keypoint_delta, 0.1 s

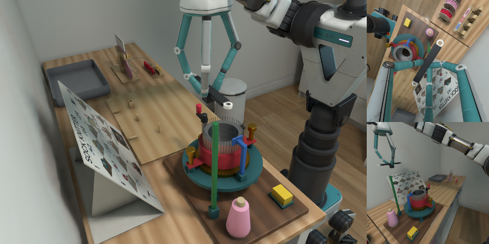R 31 264 467, 0 100 0, -89 0 -46, 12, tips 0 -18 198, 5 8 196, -5 8 196. Base. Camera 648, -3 58 81, 100 5 0

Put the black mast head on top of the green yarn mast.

R512515481490500494510500505t500521493i486485492m515486492 B500500500
